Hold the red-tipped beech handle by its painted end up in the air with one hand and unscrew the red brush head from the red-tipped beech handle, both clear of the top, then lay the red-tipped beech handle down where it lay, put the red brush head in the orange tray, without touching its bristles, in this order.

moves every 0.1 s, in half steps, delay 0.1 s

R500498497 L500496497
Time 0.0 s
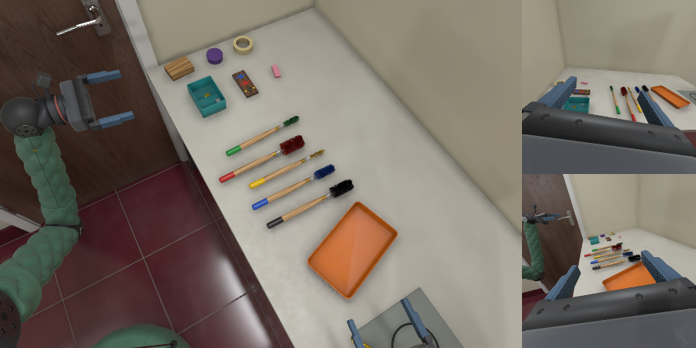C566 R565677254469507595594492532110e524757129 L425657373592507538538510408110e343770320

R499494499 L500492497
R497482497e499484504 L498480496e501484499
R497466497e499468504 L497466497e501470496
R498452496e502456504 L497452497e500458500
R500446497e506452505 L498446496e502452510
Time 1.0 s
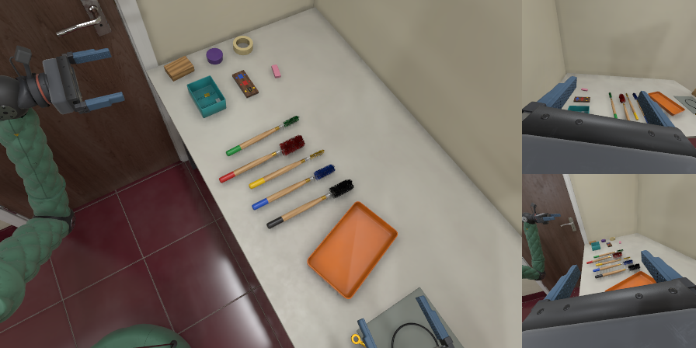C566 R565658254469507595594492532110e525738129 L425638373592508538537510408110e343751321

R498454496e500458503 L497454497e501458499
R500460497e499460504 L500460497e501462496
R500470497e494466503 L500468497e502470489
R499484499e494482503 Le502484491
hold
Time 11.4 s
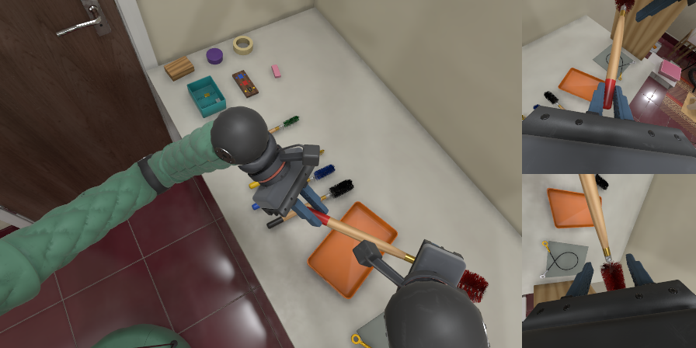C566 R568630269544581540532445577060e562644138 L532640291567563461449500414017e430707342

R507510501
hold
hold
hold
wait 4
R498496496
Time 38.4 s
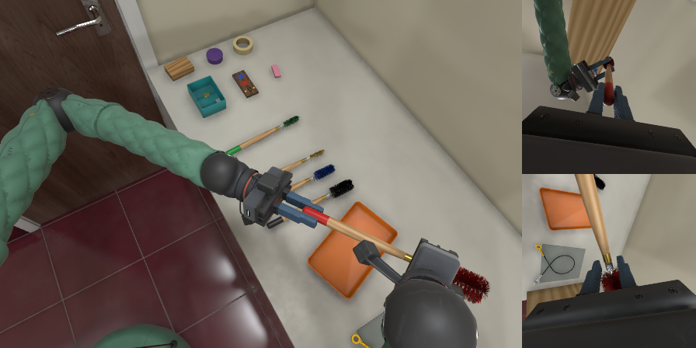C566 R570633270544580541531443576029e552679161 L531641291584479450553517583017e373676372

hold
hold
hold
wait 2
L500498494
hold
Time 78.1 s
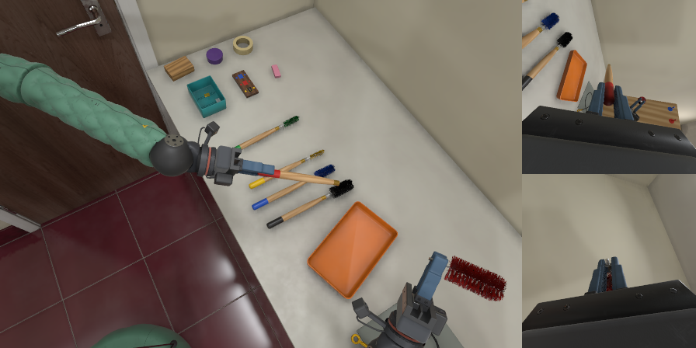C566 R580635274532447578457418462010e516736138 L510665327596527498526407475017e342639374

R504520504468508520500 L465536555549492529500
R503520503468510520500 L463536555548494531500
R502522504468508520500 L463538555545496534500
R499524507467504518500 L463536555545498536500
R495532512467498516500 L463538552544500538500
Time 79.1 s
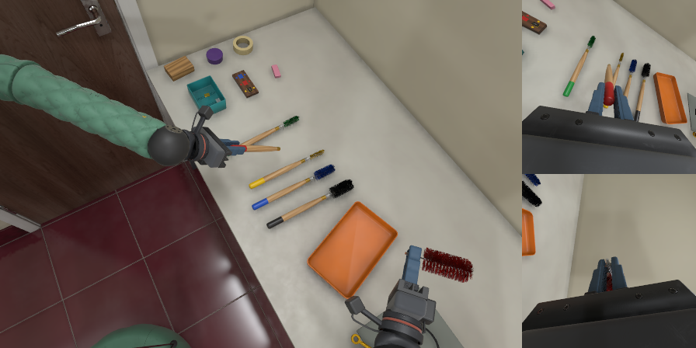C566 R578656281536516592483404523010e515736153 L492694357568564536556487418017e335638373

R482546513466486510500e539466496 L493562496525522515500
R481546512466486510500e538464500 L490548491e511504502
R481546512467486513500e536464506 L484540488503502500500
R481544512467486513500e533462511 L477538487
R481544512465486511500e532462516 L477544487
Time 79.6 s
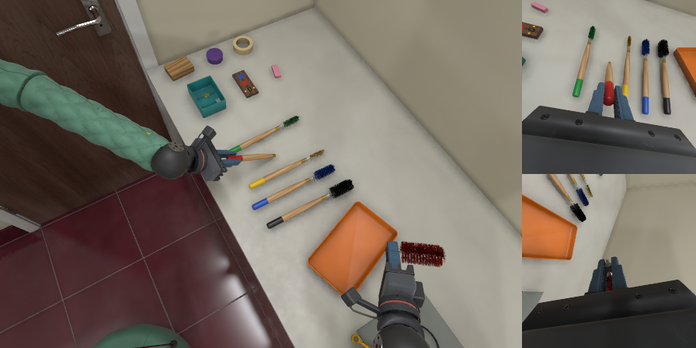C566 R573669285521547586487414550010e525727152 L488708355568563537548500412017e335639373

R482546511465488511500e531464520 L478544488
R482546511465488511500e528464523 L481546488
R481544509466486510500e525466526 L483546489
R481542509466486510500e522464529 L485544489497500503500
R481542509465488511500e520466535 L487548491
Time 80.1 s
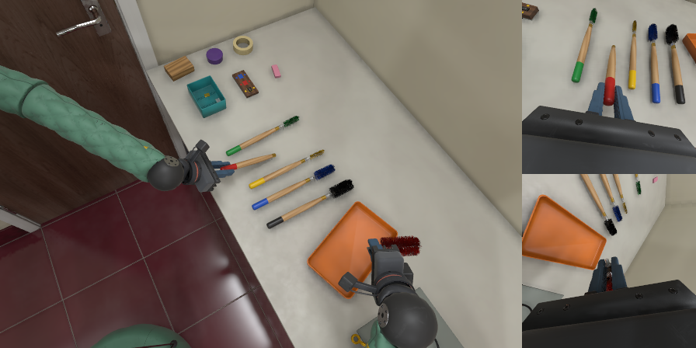C566 R568683289506574567487434574010e532718157 L484720353568563537548500412017e335642372

R482540508468488511500 L488544492
R482540508468488511500 L491544492497500506517
R485532505472490510500 L496528496
R486522503480492506500 L497512497497500503500
R492510500489494503500 L498498496
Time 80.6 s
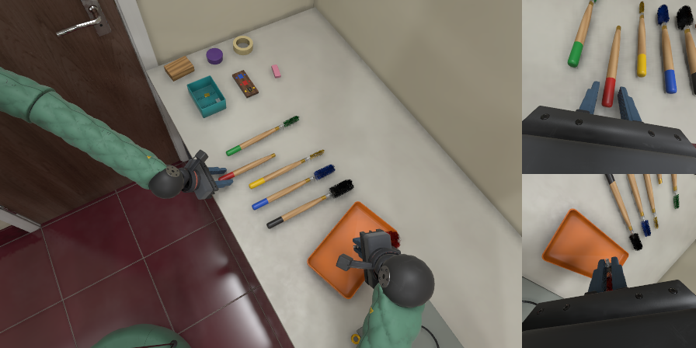C566 R564693291493589545484454587010e535711164 L482729352568564536548500412034e337644373

R497502497
hold
hold
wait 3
R497496497 L500496500
hold
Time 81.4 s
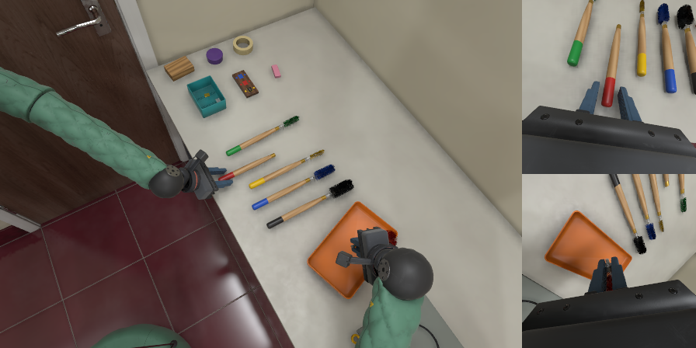C566 R563694291492590543484456588010e536710165 L482729352567565536548499412034e337643373

R499496499
hold
hold
R497516503e491508510 L491480492
R496538507e485518511 L480458487
R495562512500502500500e480526506 L468436481
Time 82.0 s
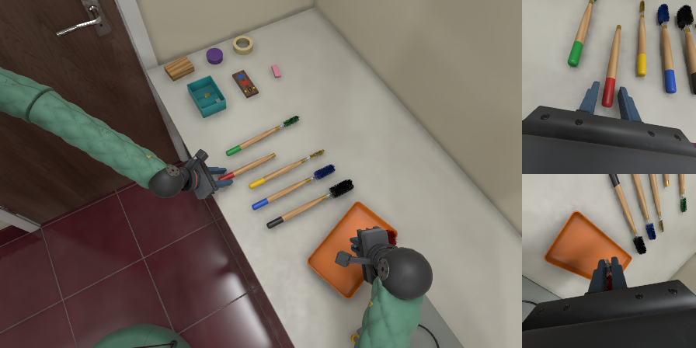C566 R563697292492590543484456588010e534712165 L481727351567565536548499412034e333642372

R496580516e478530504 L461418478
R495588514e475532501 L464410477
R496592510500500500500e473532500 L467410480
R499572504e479526499 L477426484
R500554500e484520499 L483448489
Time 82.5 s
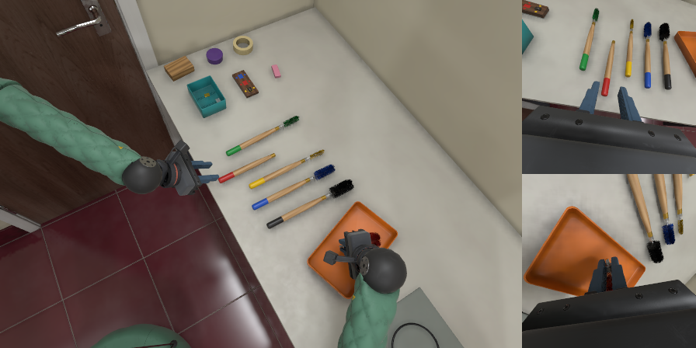C566 R562720296492590543485456589010e528721163 L472705346567565536548499412034e319638367

R500538497 L490472493
R500528497500500500511
R500512497
hold
R499496499
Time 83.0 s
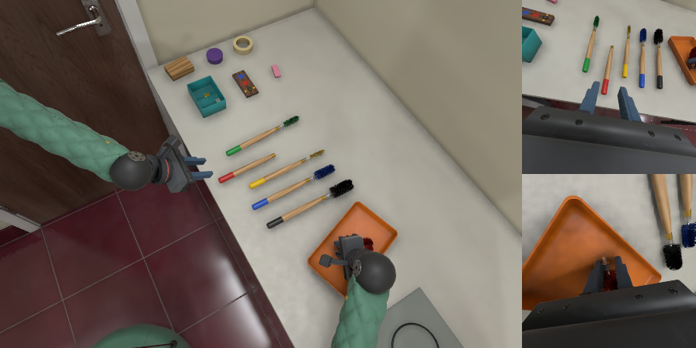C566 R562728296492590543484456589021e526723162 L470700345567565536548499412034e317637366

hold
hold
hold
R497480489
R493460478
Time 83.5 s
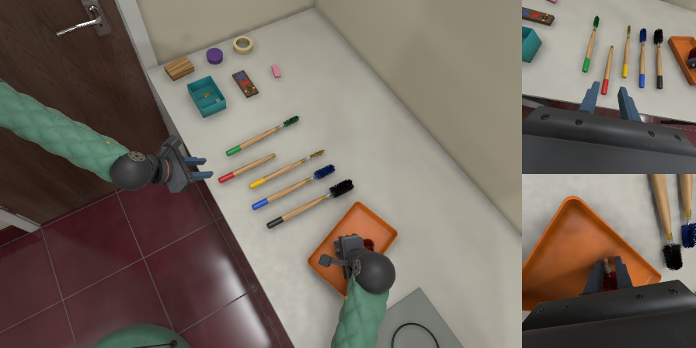C566 R562727296492590543484456589021e527723161 L470701345567565536548499412034e317637366

R489440462e509492487
R482430448e509494481
R478426436e512494470
R477430430e513494466
R476434426e517490458
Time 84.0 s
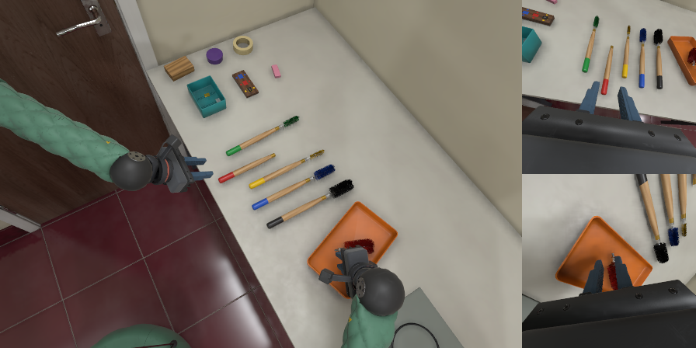C566 R558711283492590543484456588021e529722155 L470700345567565536548499412034e317637366

R476440432e533470443
R484452444e535464448
R488464457e528466458
R491482478e516480480
L499496499
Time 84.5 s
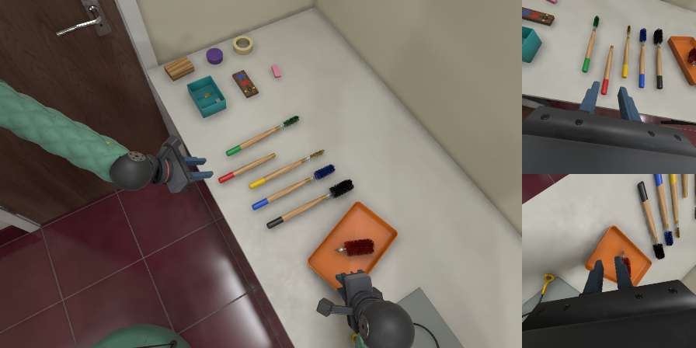C566 R553698269492590543484456589021e537714140 L470700345567565536548499412034e317637366

hold
hold
hold
hold
hold
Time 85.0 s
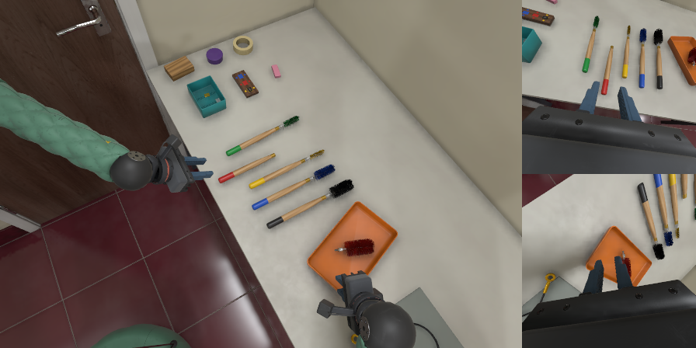C566 R553699269492590543484456589021e537714140 L470700345567565536548499412034e317637366

hold
hold
hold
hold
hold
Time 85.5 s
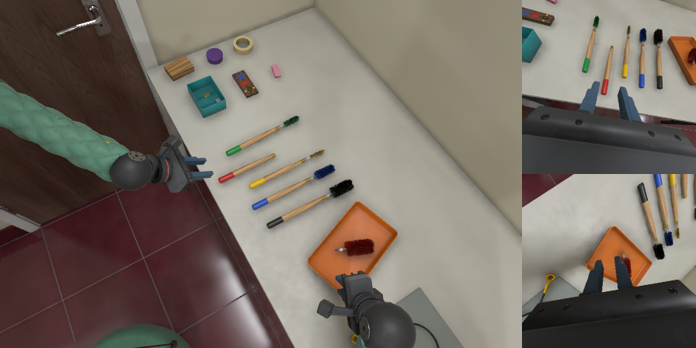C566 R553699269492590543484456589021e537714140 L470700345567565536548499412034e317637366

done
